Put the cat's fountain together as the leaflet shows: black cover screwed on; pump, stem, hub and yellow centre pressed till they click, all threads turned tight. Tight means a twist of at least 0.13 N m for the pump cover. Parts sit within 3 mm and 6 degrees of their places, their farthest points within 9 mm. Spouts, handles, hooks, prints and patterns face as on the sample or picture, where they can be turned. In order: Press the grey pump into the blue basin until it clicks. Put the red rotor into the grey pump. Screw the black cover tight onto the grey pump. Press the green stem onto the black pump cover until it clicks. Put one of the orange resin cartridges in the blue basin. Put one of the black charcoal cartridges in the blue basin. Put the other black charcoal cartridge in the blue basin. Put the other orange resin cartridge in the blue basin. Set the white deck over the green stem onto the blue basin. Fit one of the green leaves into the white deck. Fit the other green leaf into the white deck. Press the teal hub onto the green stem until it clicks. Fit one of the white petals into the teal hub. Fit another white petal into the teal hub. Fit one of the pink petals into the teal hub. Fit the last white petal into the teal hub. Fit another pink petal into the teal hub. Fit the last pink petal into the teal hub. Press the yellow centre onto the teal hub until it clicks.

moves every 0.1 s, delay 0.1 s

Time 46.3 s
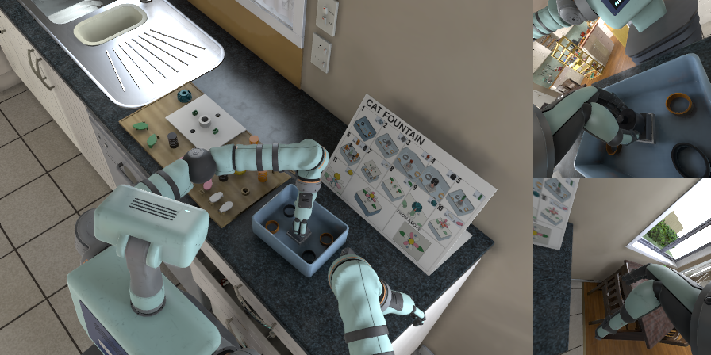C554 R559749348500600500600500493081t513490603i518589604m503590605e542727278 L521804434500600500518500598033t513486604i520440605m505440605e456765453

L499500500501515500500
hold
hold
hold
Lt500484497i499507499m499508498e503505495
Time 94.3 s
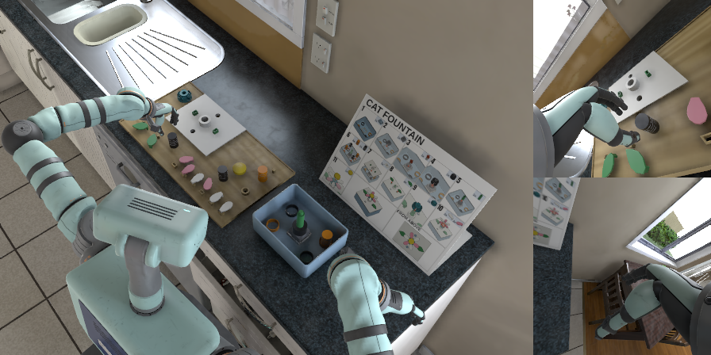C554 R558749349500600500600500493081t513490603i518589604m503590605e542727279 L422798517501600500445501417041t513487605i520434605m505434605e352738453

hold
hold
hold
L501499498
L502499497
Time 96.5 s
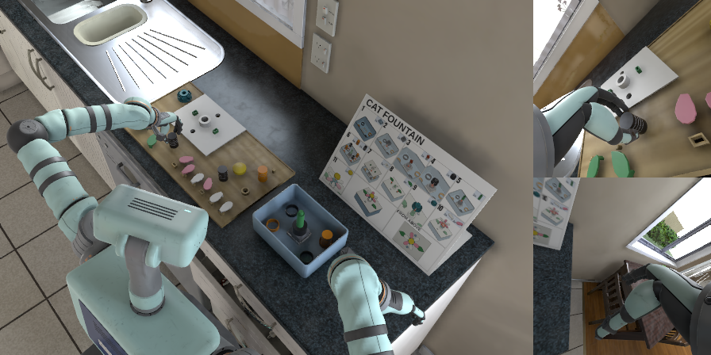C554 R558749349500600500600500493081t513490603i518589604m503590605e542727279 L425806515500600500445500417032t513483605i520438605m505438605e354739455

Lt500495500i500504500m500505500
Lt500495500i500504500m500505500
Lt500500499i500504500m500499500
Lt500495499i500501500m500502499
Lt500491497i499502499m500504498
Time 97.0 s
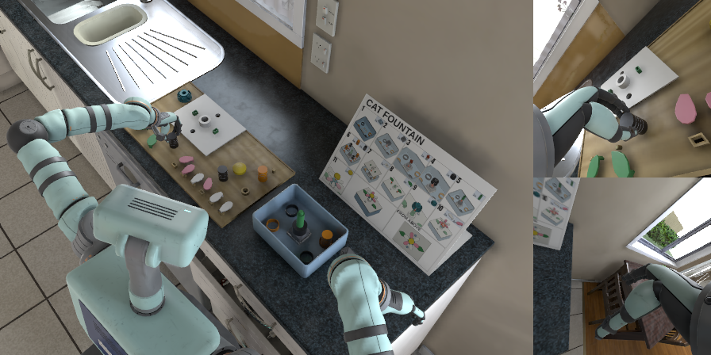C554 R558749348500600500600500493081t513490603i518589604m503590605e542727279 L425806515500600500445500417024t513480605i520443605m505443606e354739455

Lt501487497i499503499m500505498
hold
Li499505499
Lm500506499
Lt501490498
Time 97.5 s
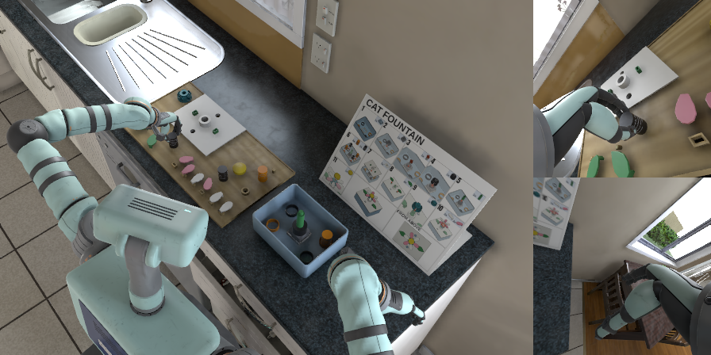C554 R558749349500600500600500493081t513490603i518589604m503590605e542727279 L425806515500600500445500417022t513478604i520443605m506442605e354739455

hold
hold
L501492498
L503484497500501500500
L509480493500504500500
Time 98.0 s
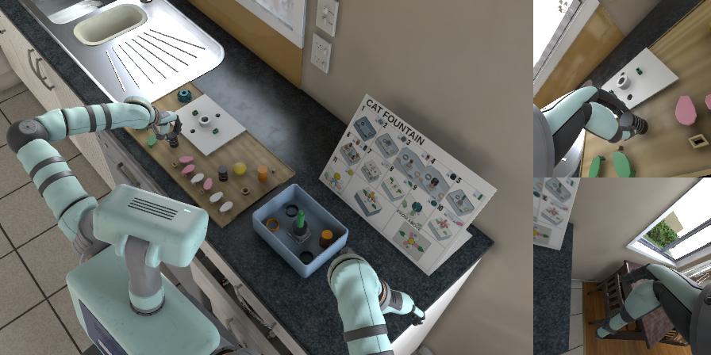C554 R558749349500600500600500493081t513490603i518589604m503590605e542727279 L425804515500600500445500417023t513478604i520443605m506443606e354739455

L517479487501506500500
L528480479500510500500
L537480473500514500500
L541483470500515500500
L543484469500515499500
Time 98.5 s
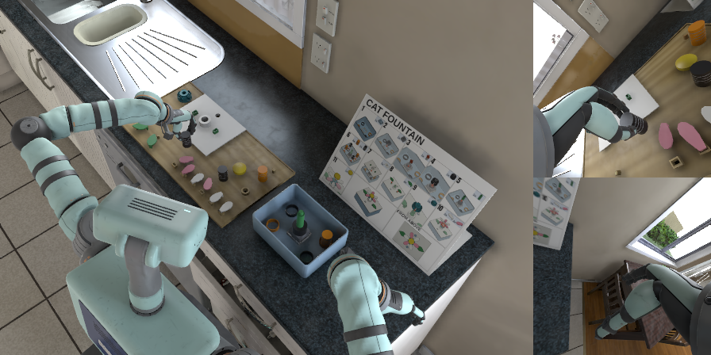C554 R558749348500600500600500493081t513490603i518589604m503590605e542727279 L440794505499600500430500428023t513478604i520443605m506443606e356739457

L543485469500516499500e522501515
L543485469500516500500
L542484469500515500500
L542485469500516499500
L543486470499516499500
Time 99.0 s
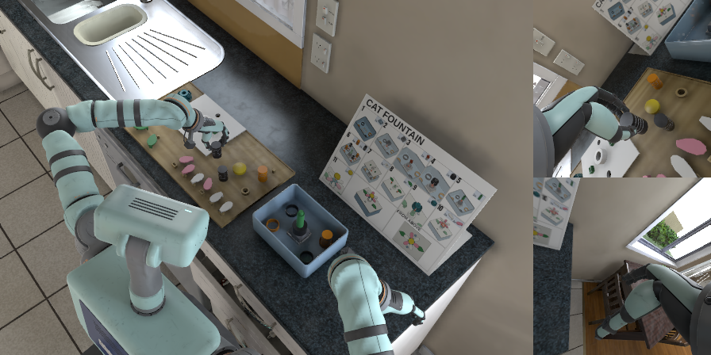C554 R559749349500600500600500493081t513490603i518589604m503590605e542727279 L464786489500600501412500452022t513478604i520443605m506443606e369740465

L543486470499516499500
L543488469500516499500
L543489468500516499500t499490498i500505499m499506498
L543493468500516499500
L543496469500516499500
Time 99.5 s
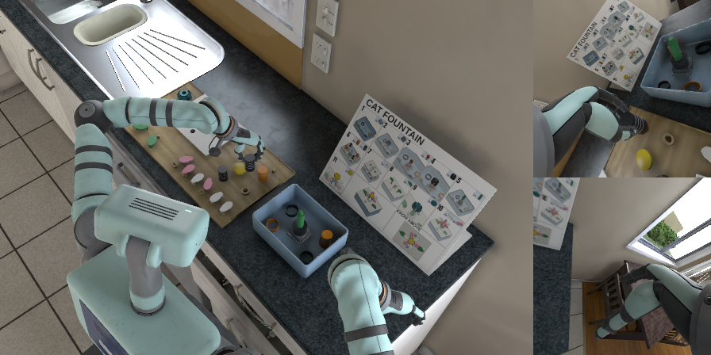C554 R559749348500600500600500493081t513490603i518589604m503590605e542727279 L489780472500600500402500481022t513478605i520443605m505443606e390741473

L542502470500515499500e545504502
L539508471500514499500
L532514476500512499500
L526520481500510499500
L519526486500507499500
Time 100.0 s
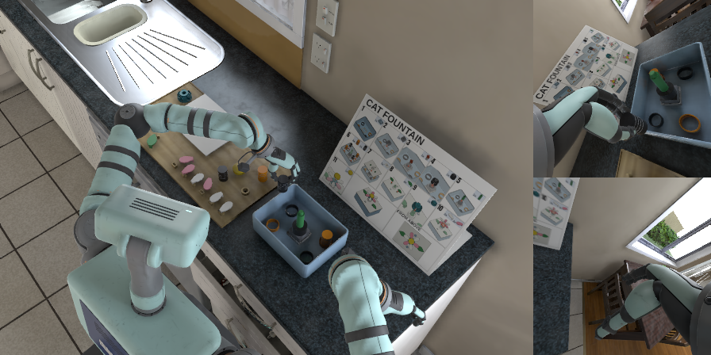C554 R559749348500600500600500493081t513490603i518589604m503590605e542727279 L510785457500600500400500508022t512478605i520443605m505443606e413744474

L513530490500505499500
L507530494500503500500t501489498
L502526497500501500500
L500515499500501499500
L499504499
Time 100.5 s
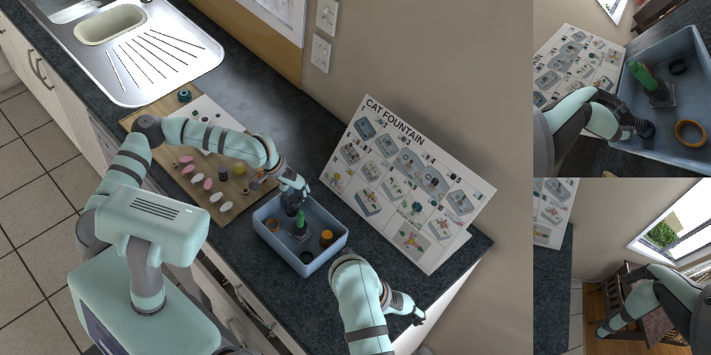C554 R559749348500600500600500493081t513490603i518589604m503590605e542727278 L516801453500600500401500515022t512478605i520443605m505443606e421754473

hold
hold
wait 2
L498498500
L497498501
hold
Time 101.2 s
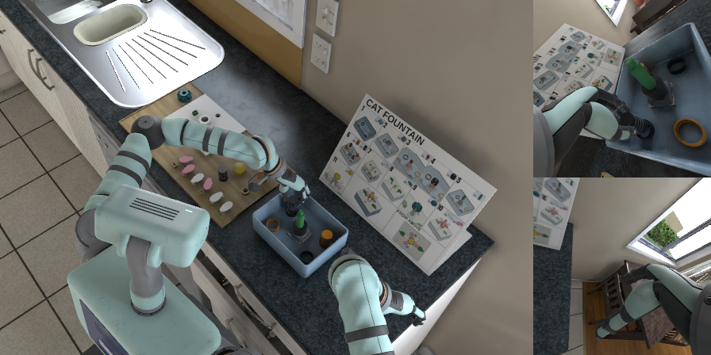C554 R559749348500600500600500493081t513490603i518589604m503590605e542727278 L516801453501600500401501515022t512478605i520443605m505443606e421755474

hold
hold
L499500499501500500500
L499502499502500500500
L498503499
L498505500
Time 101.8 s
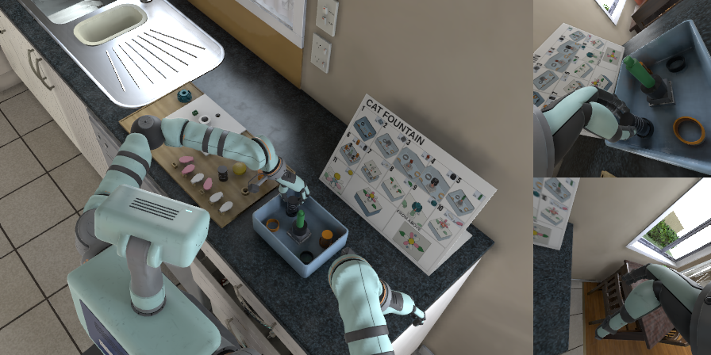C554 R559749348500600500600500493081t513490603i518589604m503590605e542727278 L516802453501600501401501515022t512478605i520443605m505443606e421755474

L499505500
L499504499t502489497
L499504500
L499504500t501492498i499504499m500504498
Lt500497500i500501500m500501500
